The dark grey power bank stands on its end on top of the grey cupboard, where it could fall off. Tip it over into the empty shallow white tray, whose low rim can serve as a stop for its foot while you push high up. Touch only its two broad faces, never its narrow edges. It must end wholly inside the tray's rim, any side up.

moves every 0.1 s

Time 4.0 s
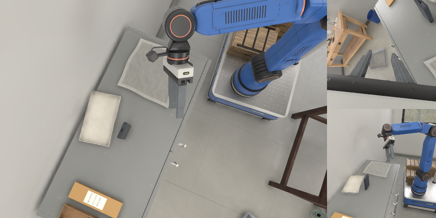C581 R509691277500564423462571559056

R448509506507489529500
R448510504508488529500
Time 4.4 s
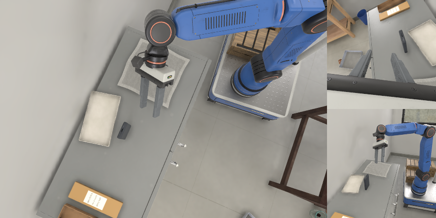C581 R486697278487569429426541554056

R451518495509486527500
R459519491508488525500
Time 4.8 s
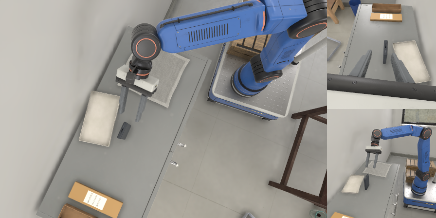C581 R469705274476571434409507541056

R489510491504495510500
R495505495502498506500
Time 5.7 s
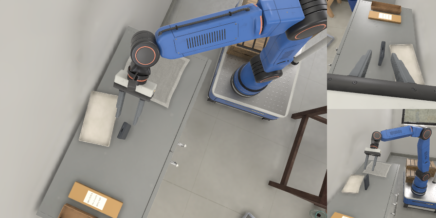C581 R467708272473571435408500538056

hold
hold
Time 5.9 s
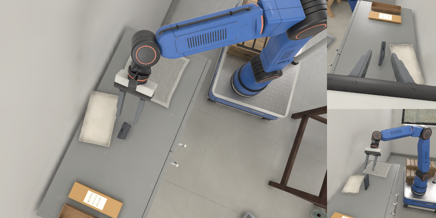C581 R467707272473571435408500538056

hold
R498504497500499500500
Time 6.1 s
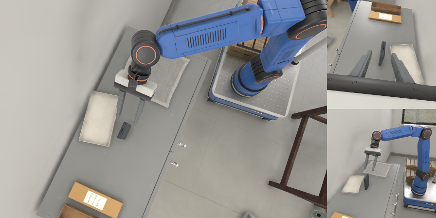C581 R467707272473571435408500538056

R494511494
R491518487
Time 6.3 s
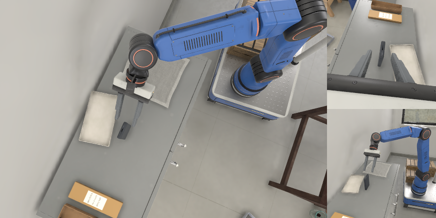C581 R465711270474571435407500538056

R490521482
R491521481
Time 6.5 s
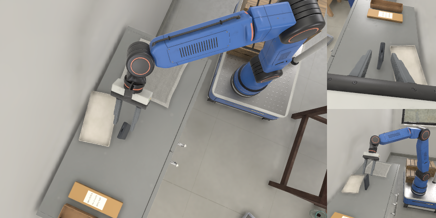C581 R463716266474571435407500537056

R493518484
R496510488
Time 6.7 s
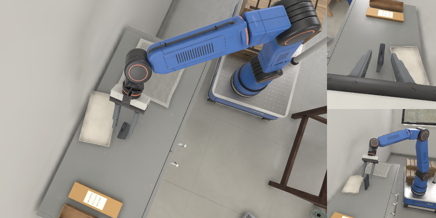C581 R462720262474571435407500538056

R498505493
R500501498
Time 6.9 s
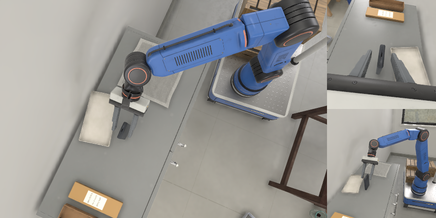C581 R461721261474571435407500538056

hold
hold
R501497501499500500460
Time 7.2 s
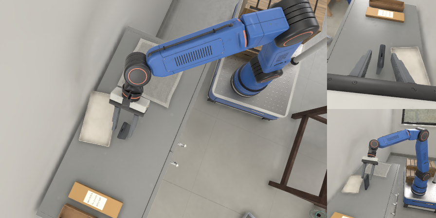C581 R461722261473571435407500538056

R501498501499500500460
R501498500500500500460
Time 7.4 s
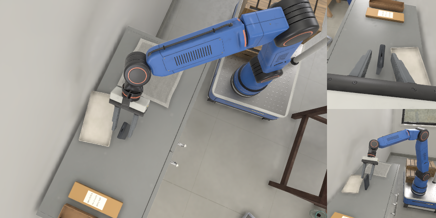C581 R461722261474570434407500538056

hold
R501497500500500501460
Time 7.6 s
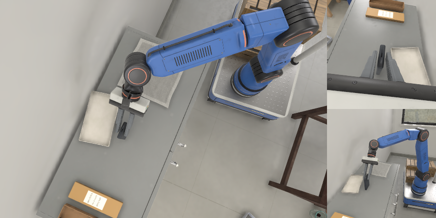C581 R461722261474571434407500538016

hold
hold
